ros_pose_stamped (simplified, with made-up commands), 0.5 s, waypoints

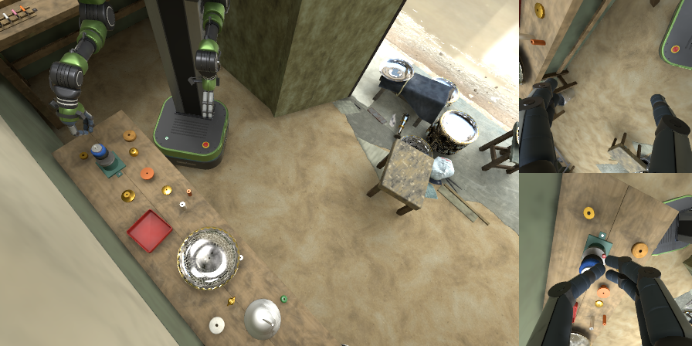R 571 -177 213, 0 0 -100, -98 18 0, 0, tips 0 -9 145, 12 8 147, -12 7 147. L 329 246 157, 43 4 -90, -90 -9 -43, 126, tips 0 75 145, 12 -74 147, -12 -74 147. Base. Camera 1081 479 1226, -41 2 -91, -14 99 9
right_pose: {position: {x: 0.5709, y: -0.1770, z: 0.2128}, orientation: {x: -0.640, y: 0.769, z: -0.001, w: 0.000}}
right_gripper: {position: 0.0000}
right_thumb: {thumb_x: 0.0000, thumb_y: -0.0089, thumb_z: 0.1454}
right_index: {index_x: 0.0115, index_y: 0.0078, index_z: 0.1467}
right_middle: {middle_x: -0.0115, middle_y: 0.0067, middle_z: 0.1467}
left_pose: {position: {x: 0.3289, y: 0.2461, z: 0.1574}, orientation: {x: -0.723, y: 0.655, z: -0.149, w: 0.164}}
left_gripper: {position: 0.1261}
left_thumb: {thumb_x: 0.0000, thumb_y: 0.0752, thumb_z: 0.1454}
left_index: {index_x: 0.0115, index_y: -0.0741, index_z: 0.1465}
left_middle: {middle_x: -0.0115, middle_y: -0.0741, middle_z: 0.1465}
base: {forward: 0.0000, left: 0.0000, turn_left: 0.000}

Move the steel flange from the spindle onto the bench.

right_pose: {position: {x: 0.6104, y: -0.1473, z: 0.2035}, orientation: {x: -0.659, y: 0.753, z: 0.000, w: -0.001}}
right_gripper: {position: 0.0459}
right_thumb: {thumb_x: 0.0000, thumb_y: -0.0318, thumb_z: 0.1454}
right_index: {index_x: 0.0115, index_y: 0.0312, index_z: 0.1467}
right_middle: {middle_x: -0.0115, middle_y: 0.0312, middle_z: 0.1466}
left_pose: {position: {x: 0.3287, y: 0.2460, z: 0.1575}, orientation: {x: -0.723, y: 0.655, z: -0.150, w: 0.164}}
base: {forward: 0.0000, left: 0.0001, turn_left: 0.000}
